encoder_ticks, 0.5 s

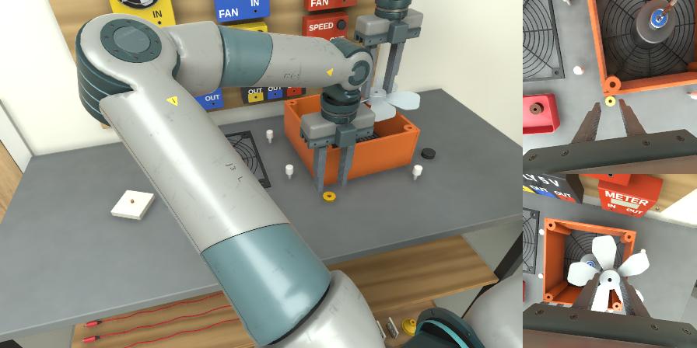R joints 124 15 -108 73 -57 92 -129, 655 -69 156, 0 0 -100, 5 -100 0, 47. L joints 127 29 -113 117 -62 74 -100, 491 106 51, 0 0 -100, 5 -100 0, 43. Torso joints 466. Base. Camera 3 355 546, 74 -15 -66, -24 -97 -5
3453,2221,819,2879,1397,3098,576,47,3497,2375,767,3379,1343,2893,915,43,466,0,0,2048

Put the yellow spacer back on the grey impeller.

3441,2134,822,2818,1412,3084,601,37,3493,2376,765,3383,1338,2888,918,43,466,0,0,2048
